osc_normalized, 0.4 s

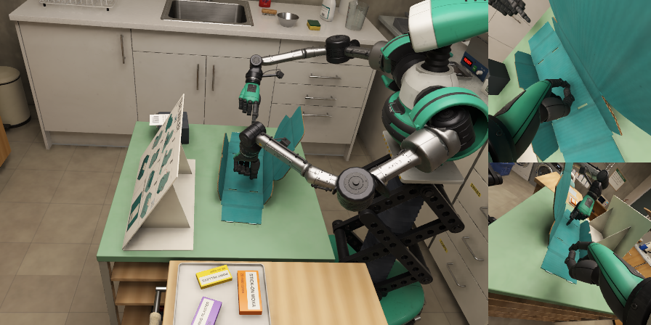R 545 -251 864, 0 18 -98, 8 98 18, 0, tips 33 78 95, 29 109 121, 5 40 64, -9 37 59, -22 37 55. L 535 114 833, -2 33 -95, -9 94 33, 0, tips 33 -78 95, 29 -112 120, 5 -40 64, -10 -38 58, -22 -38 55. Base. Camera 571 1133 1683, -1 -80 -60, -99 -5 9

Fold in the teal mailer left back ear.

[-0.453, 0.117, -0.211, 0.026, -0.011, 0.009, 0.99, 0.000, 0.000, 0.000, 0.000, 0.000, 0.000, 0.000, 0.000, 0.000, 0.000, 0.000, 0.000, 0.000, 0.000, 0.000, 0.000, 0.000, 0.000, 0.000, 0.000, 0.000, 1.00, 0.000, 0.000, 0.000, -0.001, 0.008, 0.005, 0.000, 0.000, 0.000, 0.000, 0.000, 0.000, 0.000, 0.000, 0.000, 0.000, 0.000, 0.000]
